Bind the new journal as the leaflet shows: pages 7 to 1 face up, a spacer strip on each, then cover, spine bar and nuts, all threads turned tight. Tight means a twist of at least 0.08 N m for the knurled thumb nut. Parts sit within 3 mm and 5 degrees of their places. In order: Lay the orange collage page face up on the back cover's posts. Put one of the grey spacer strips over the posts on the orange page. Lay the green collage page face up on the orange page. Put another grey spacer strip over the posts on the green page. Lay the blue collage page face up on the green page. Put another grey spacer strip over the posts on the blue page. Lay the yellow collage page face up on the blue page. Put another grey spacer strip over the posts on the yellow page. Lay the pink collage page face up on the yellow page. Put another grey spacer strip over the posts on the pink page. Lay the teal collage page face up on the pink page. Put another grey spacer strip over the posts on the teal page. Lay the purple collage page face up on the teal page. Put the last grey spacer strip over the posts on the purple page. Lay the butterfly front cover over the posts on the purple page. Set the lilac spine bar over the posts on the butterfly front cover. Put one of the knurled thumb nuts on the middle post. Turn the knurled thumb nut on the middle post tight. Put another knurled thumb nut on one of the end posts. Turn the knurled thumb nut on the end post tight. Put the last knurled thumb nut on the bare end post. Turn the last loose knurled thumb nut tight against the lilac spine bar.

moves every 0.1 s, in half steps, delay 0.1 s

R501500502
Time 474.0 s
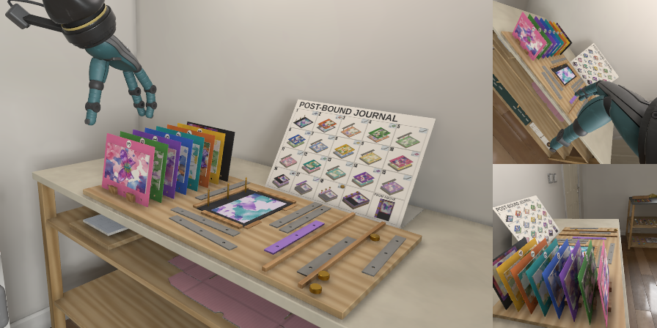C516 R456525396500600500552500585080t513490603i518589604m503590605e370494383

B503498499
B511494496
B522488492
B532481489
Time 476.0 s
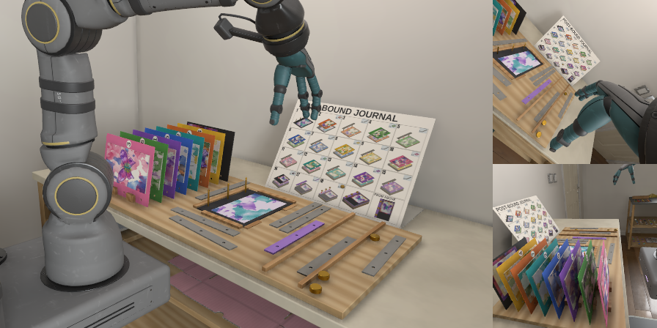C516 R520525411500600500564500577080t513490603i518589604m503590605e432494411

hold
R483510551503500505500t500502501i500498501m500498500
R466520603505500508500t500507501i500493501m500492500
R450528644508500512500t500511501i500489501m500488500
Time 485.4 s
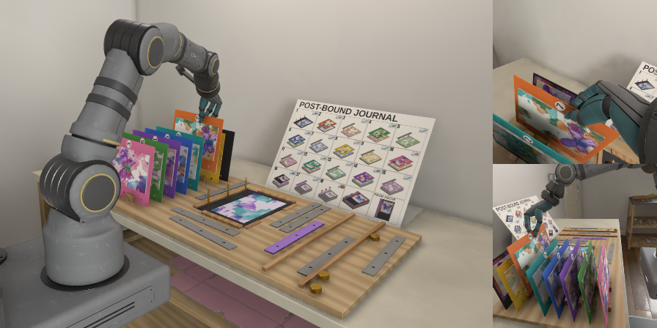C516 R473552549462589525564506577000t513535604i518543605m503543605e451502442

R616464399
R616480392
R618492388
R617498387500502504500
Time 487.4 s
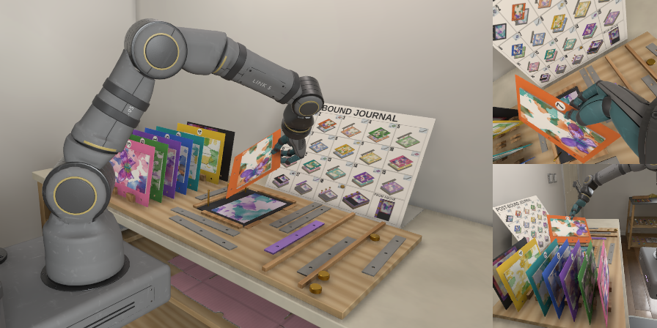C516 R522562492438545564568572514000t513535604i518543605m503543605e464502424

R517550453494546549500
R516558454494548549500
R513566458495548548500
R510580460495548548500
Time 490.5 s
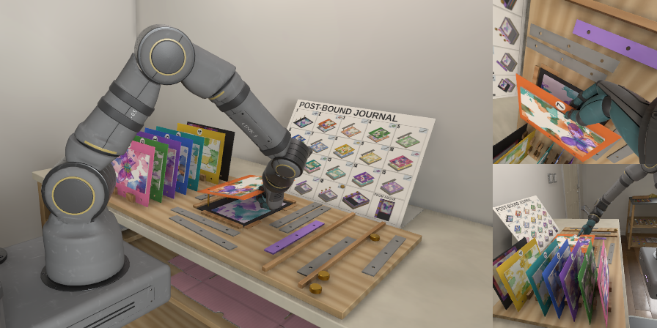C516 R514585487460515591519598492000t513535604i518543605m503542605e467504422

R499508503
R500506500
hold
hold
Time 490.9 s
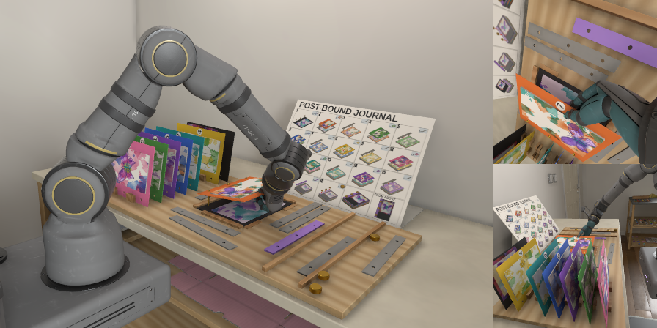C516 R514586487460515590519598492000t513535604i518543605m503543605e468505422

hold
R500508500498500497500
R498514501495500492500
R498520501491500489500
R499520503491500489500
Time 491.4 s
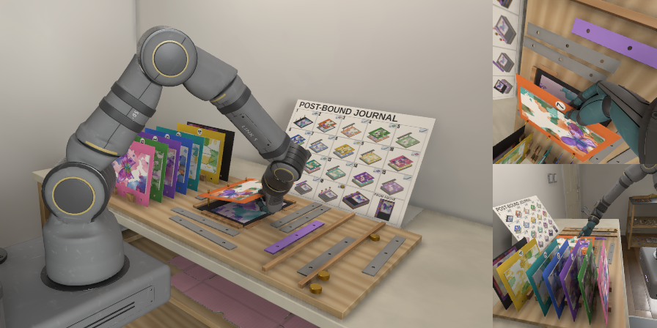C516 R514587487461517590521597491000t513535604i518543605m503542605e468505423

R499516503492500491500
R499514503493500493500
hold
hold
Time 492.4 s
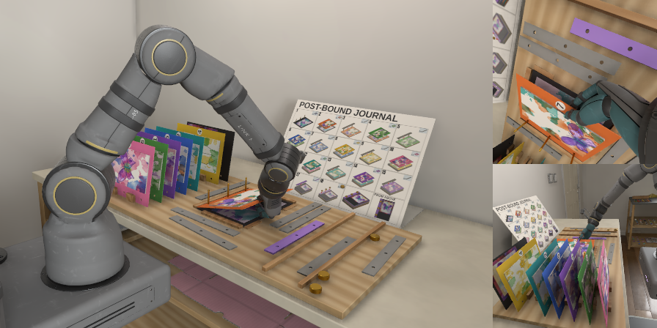C516 R513591488462525589527595485000t513535604i518543605m503542605e467504424

Rt500499500i500501500m500501500
Rt500499500i500502500m500502500
Rt500499499m500502499
Rt500498500i500502500m500503500
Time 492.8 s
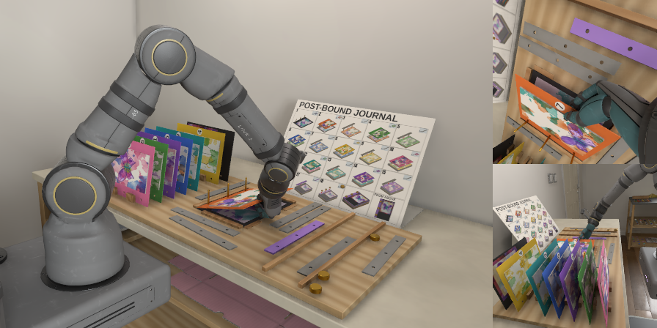C516 R513591488462525589527595485000t514532605i518545605m502544605e467504424

Rt499495500i500507500m500507500
hold
Rm501504500
hold
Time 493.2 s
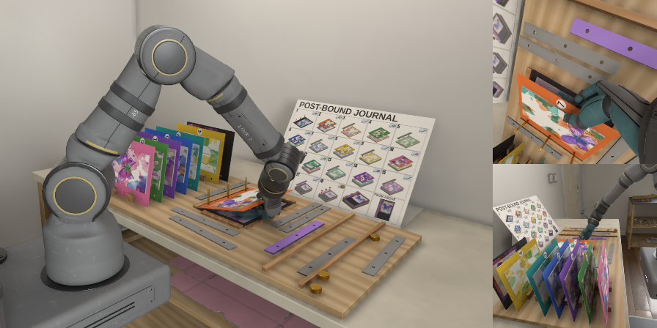C516 R513591488462525589527595485009t513529605i518551605m502550605e467504424

R505500497
R512500490
R520500483
R525500479
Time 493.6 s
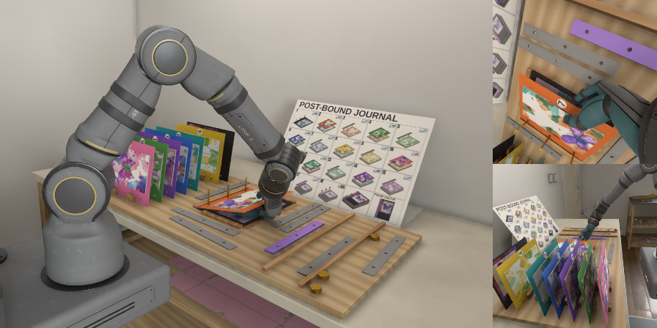C516 R514591487462525589527595485012t513528604i518553605m503552605e467505424

R525490479
R522476479
R520454475i500499500
R515430471
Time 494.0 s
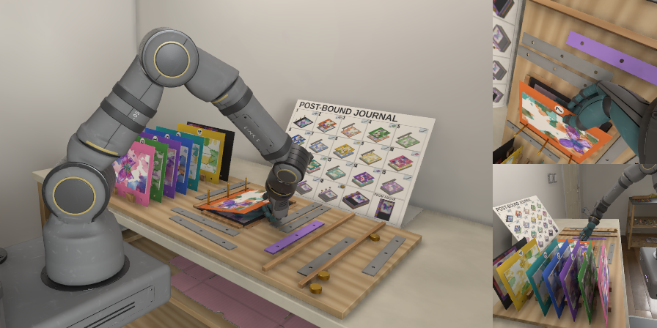C516 R517590484462525589527595485012t513528604i518553605m503552605e468505423

R510430475
R506452484
R503476493500500500500
hold
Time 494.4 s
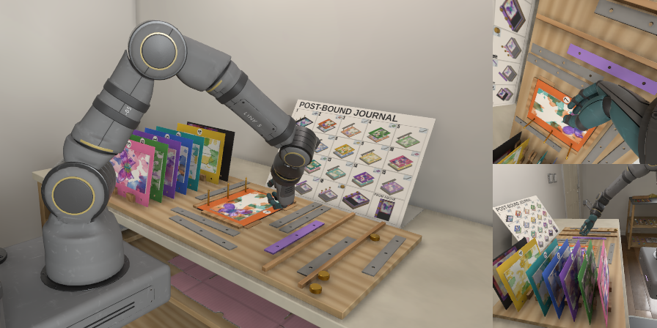C516 R519580480462525589527595485012t513527604i518552605m503552605e464502421

hold
hold
R496500512495484484500t500496500i500503500m500503500
R492500524489468469500t500491500i500508500m500509500
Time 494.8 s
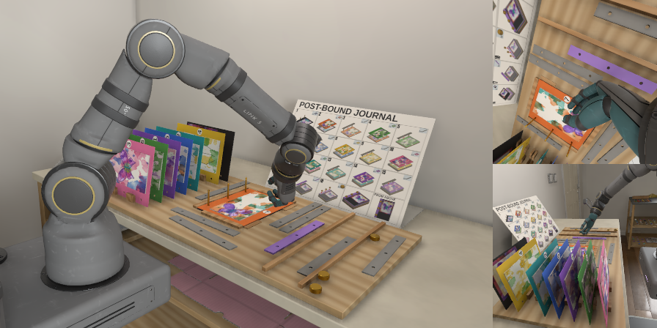C516 R519579480462525589527595485012t513527604i518552605m503552605e464502421

R487500535484456456500t500490500i500509500m500510500
R483500537483452451500
R482498538482450450500
R482498538482450450500
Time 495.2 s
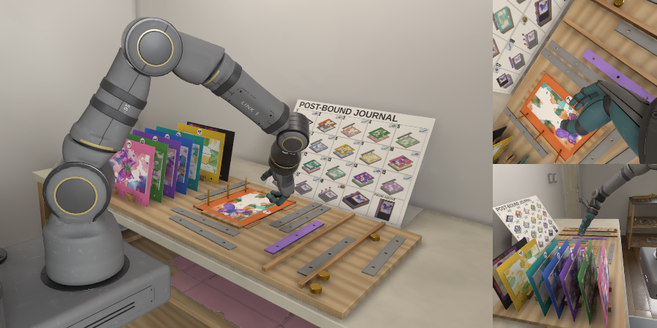C516 R517580484450542576552585487031t513518605i518561605m503562605e462501423

R483498540482450450500
R483500540482450450500
R481498541484448449500
R480500539485448450500
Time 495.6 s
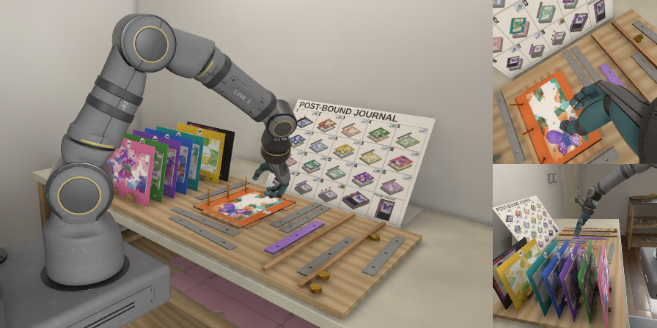C516 R514581490447563556575566497032t512517604i518562605m503562605e458500426

R478500540485448450500
R478500540486446452500
R477500541489444453500
R475502540490444454500
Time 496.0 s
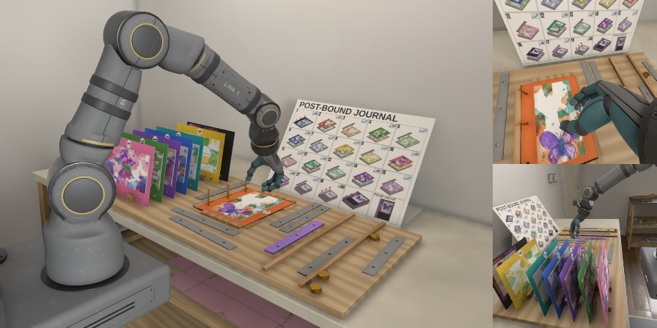C516 R511581495453581535588544517032t512517605i518562605m503562605e455499427

R475502540491444456500
R474502541492442458500
R475502540493440459500
R475504540494438461500
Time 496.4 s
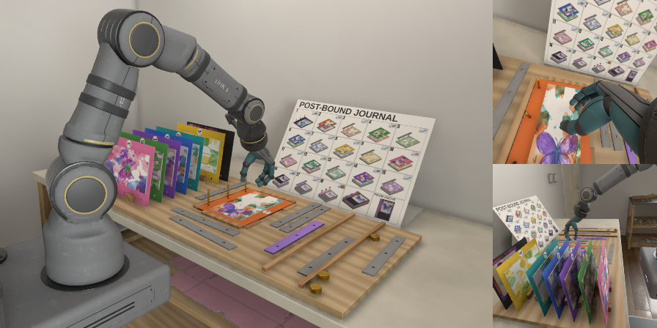C516 R507582501466593517587523544032t512517605i518562605m503562605e452499429

R474504541495436463500
R474506541496436464500
R474504541498434468500
R475504540499432472500
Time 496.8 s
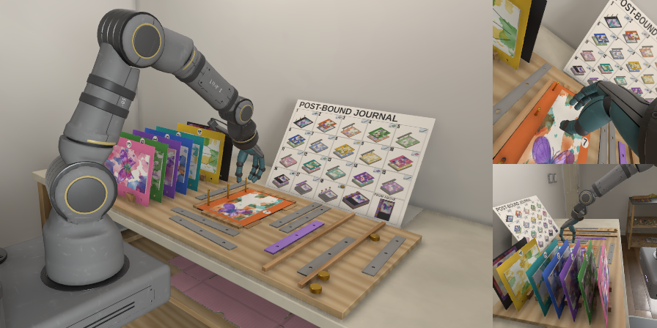C516 R503583507483598505569509572032t512517604i518562605m503562605e452499430

R475504540501432476500e536514493
R477506538501430480500
R477506538502430484500
R477504538501428487500
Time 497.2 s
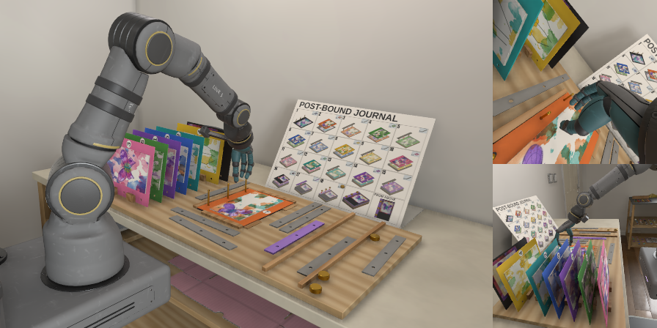C516 R500584514495600500538502593032t512517605i518562605m503562605e457500429

R480504539502428492500
R479504537502426496500
R479504537502426499500
R481504536502426499500
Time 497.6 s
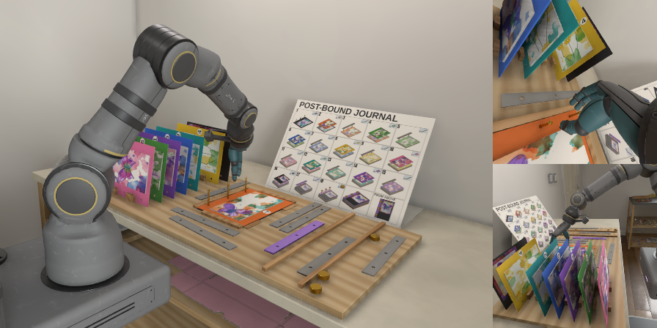C516 R496585520500600499498501600032t512517604i518562605m503562605e467506429

R479504537502426499500
R479506537501426502500
R479506537501426502500
R481510536500428500500
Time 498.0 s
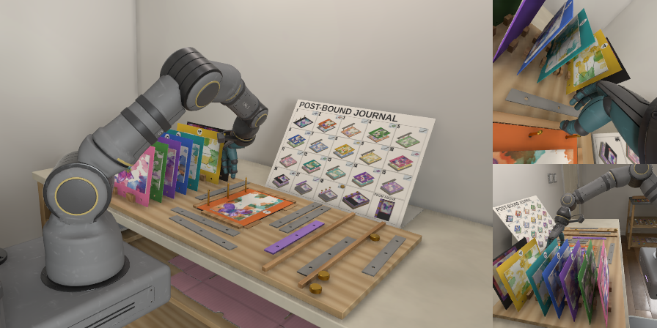C516 R492586526500600500458500591032t512517604i518562605m503562605e477515433

R481528534500432500500
R482544531500438500500
R487540520500456500500
R493526512
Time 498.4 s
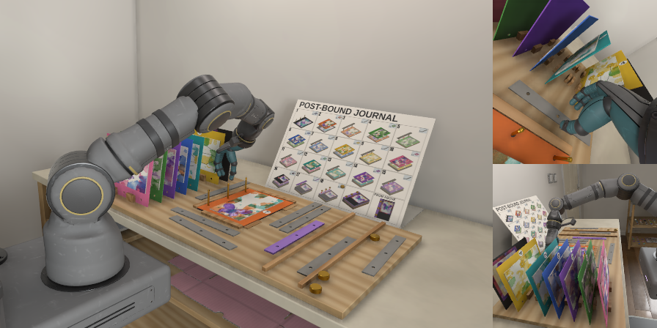C516 R489590531500600500428500569032t512517605i518562605m503562605e482527443

R498510504500490500500
hold
hold
hold
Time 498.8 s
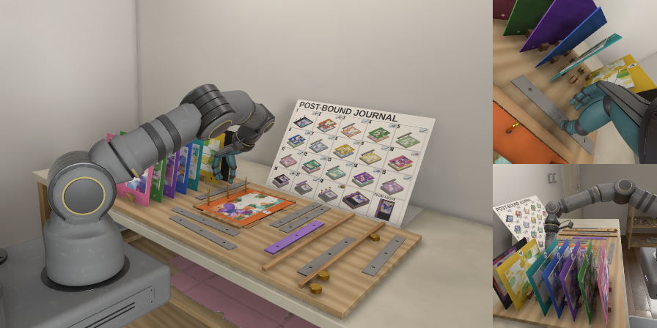C516 R489592532500600500423500564032t512517605i518562605m503562605e483531446

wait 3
R500516496
R500532493500502500500
R500538493
R501532494
R501520497
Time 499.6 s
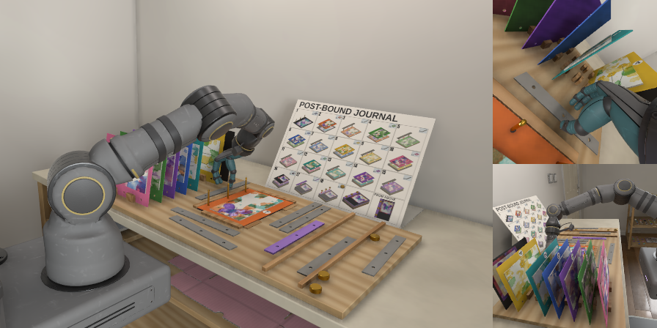C516 R489596532500600500423500564032t512517605i518562605m503562605e484532446

hold
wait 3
Rt500499500
hold
Rt500505500i500496500m500495500
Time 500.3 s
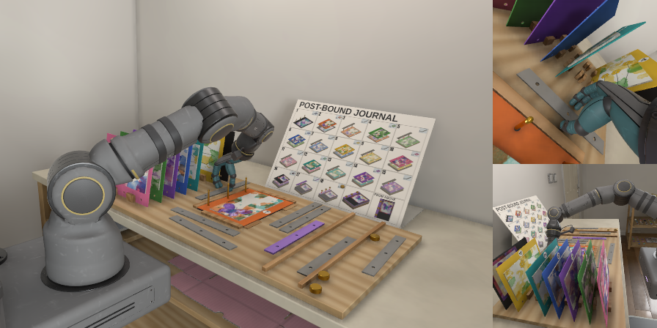C516 R489598531500600500423500564032t512517604i518562605m503562605e484533446

hold
Ri500496500m500495500
Rt500506500i500496500m500495500
Ri500496500m500495500
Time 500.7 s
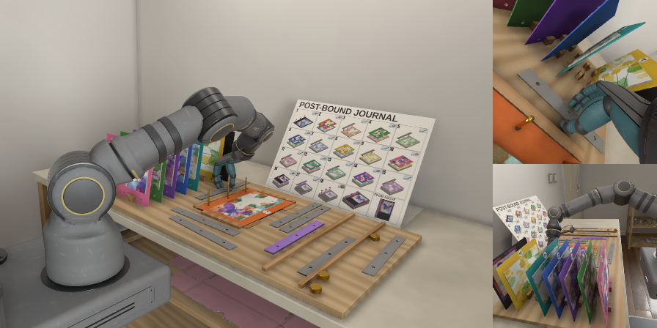C516 R489598531500600500424500564026t512518605i518557605m503557605e484533446

Rt500507499i500496500m500495500
Rt500508499i500496500m500495500
Ri500496500m500495500
Ri500496500m500499500
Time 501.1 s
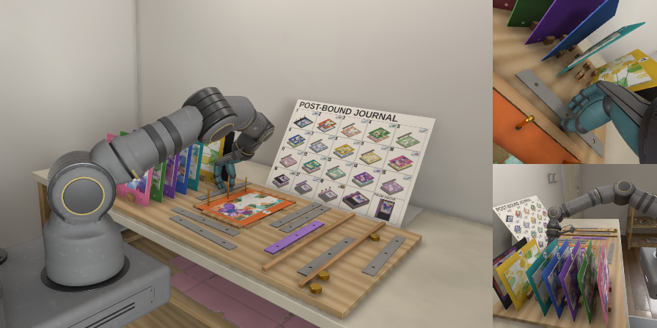C516 R489598531500600500424500564019t512520605i518552605m503552605e484532446

Rt500502499i500496500
Rt500503499i500499500m500499499
Rt501507498i499498499m500497499
Rt501511498i499497499m500497499
Rt501510498
Ri500497499
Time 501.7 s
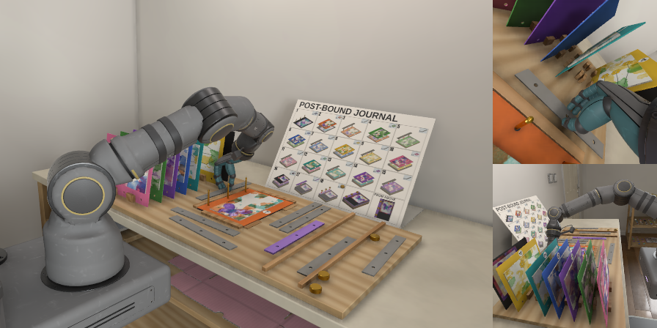C516 R489598531500600500423500564013t513524604i518550605m503550605e484533446

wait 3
R489502502
R479502504
R467500504
R464500507
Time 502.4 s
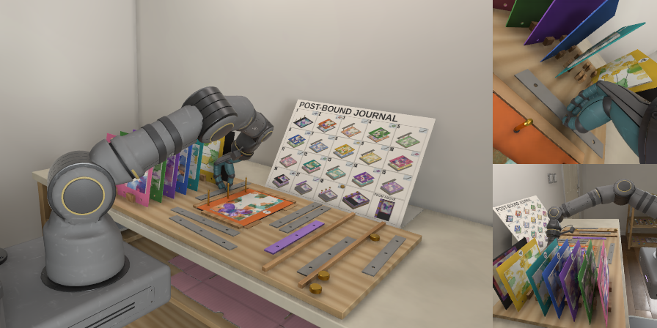C516 R488598532500600500424500564011t512524604i517547604m503549605e484532446

R472500504
hold
hold
hold
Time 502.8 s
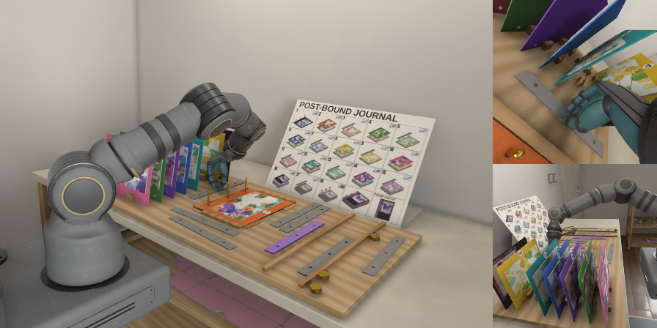C516 R483598532500600500423500564011t512525604i518547604m503550605e483530446

R498500501
hold
Rt501505499i500501500m500499500
Rt500499500i500506501m500504500
Rt500494500i500512501m500510500
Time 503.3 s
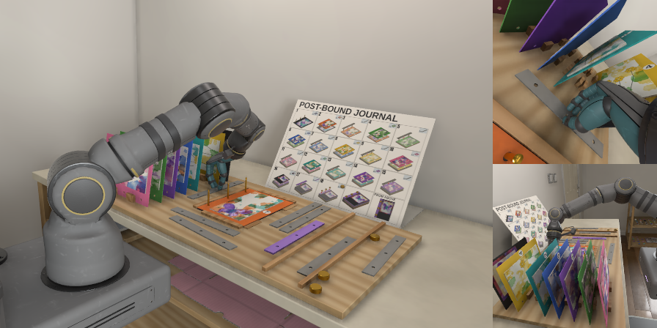C516 R483598532500600500423500564011t513525604i518548604m503550605e483530446

Rt500491501i500513501m500512501
Rt500491500m500509500
Rt500492500
Rt500497500
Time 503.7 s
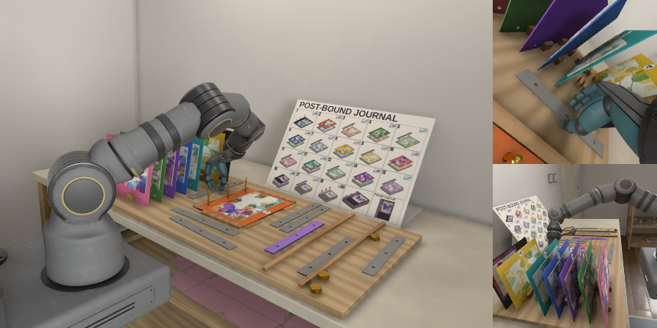C516 R483598533500600500423500564032t513517604i518561606m503562605e483530446

Rt500500501
R500484500t500502500
R500458500
R500448500
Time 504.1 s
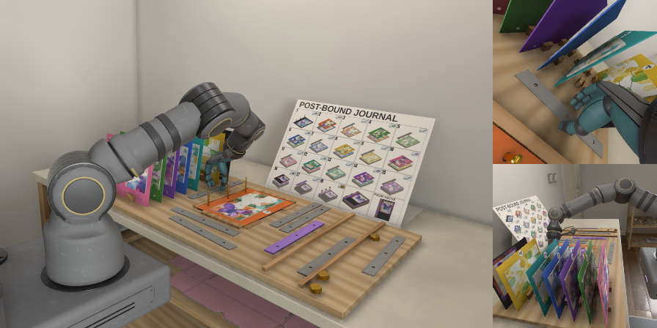C516 R483597533500600500423500564033t513516605i518562606m503563605e483530446

R501460497
hold
hold
hold
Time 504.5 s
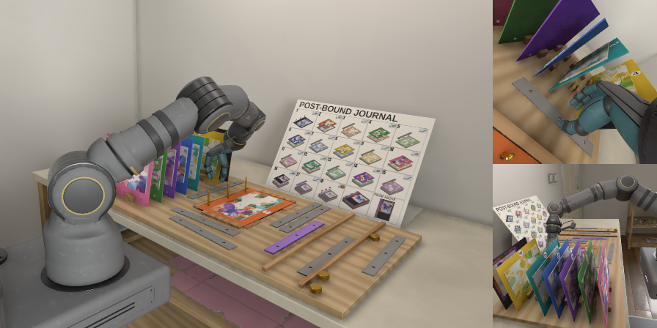C516 R483592532500600500423500564033t513517604i518562606m503563605e482528445

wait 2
Rt500497501i500504501m500496499
Rt500489501i498513501m501484489
Rt500480501i497521500m501478475
Rt500477499i496521498m502480463
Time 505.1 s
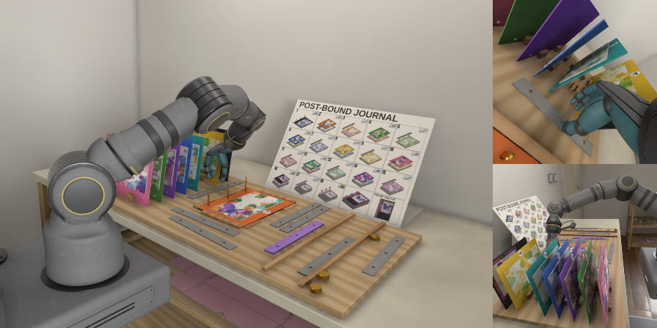C516 R483591532500600500423500564036t513513605i517567607m503556602e481528445

Rt500483498i497514497m501489473
Rm501497484
Rm500500493
hold
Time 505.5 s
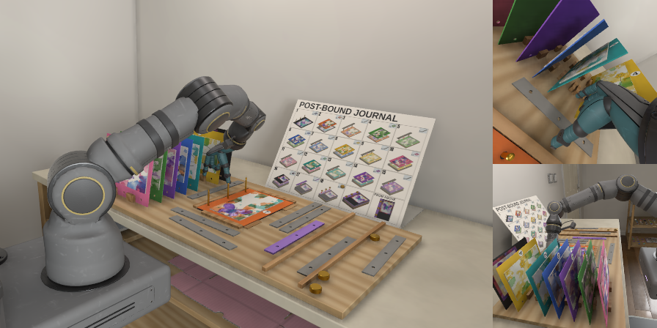C516 R483591532500600500423500564058t513491604i513588604m505536566e481528445

hold
R504510500t500507501i500497501
R507520500500502500500t500511498i499492501
R507520500t500514493i499489496
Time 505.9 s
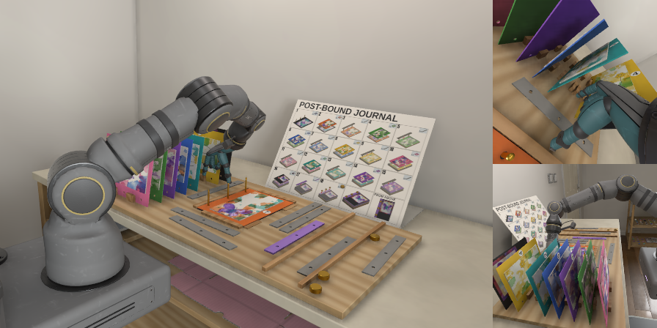C516 R483592532500600500423500564058t513491603i513588604m505537562e482528445

R504514500t500513487i500488490
Rt500510489i500489487
Rt501511493i501490491
Rt501507498i501494497
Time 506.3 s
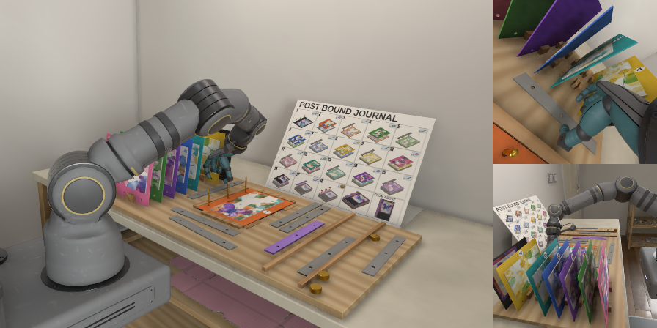C516 R484594532500600500424500565033t513509593i513572596m505537562e482529445

Rt500505499i501495498m500500499
Rt500501499i500497499m501500500
Rt500502499i501495498
Rt501510497i502488496m500500498
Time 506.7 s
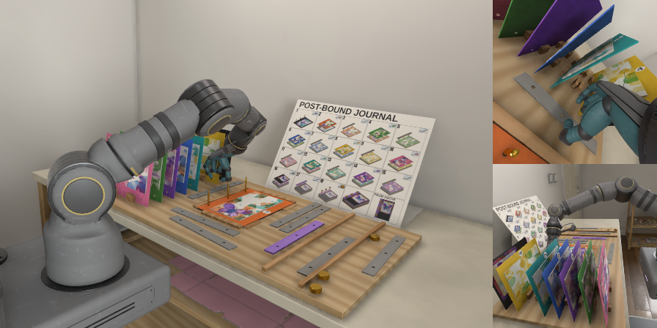C516 R484595532500600500424500565022t514516591i514565592m505537562e482529445

Rt500499500i500499500m499500500
Rt500505499i500494499m500500499
Rt500496501i499505502m500500502
Rt500497501m500500501
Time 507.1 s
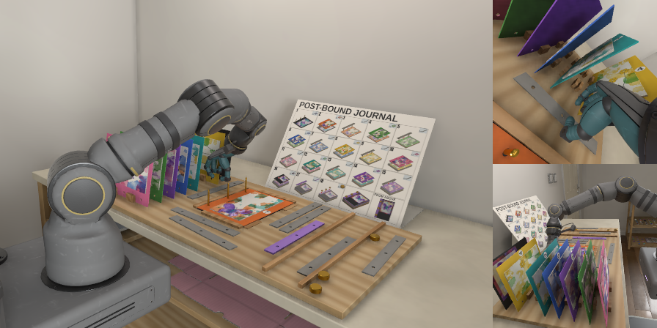C516 R484595532500600500424500565015t514519589i514558590m505537561e482529445

hold
hold
hold
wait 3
R500520500
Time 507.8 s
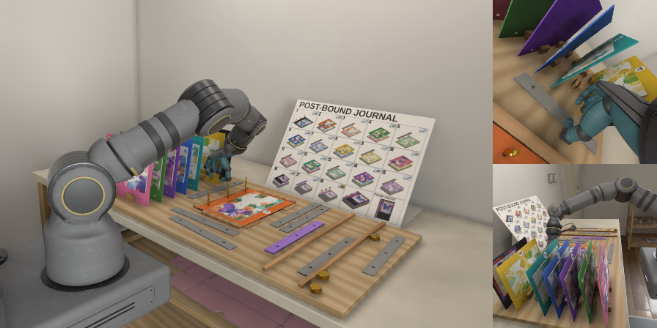C516 R484595532500600500424500565020t514517590i514562591m505537562e482529445

R500538500
R500546500
R500538500
hold
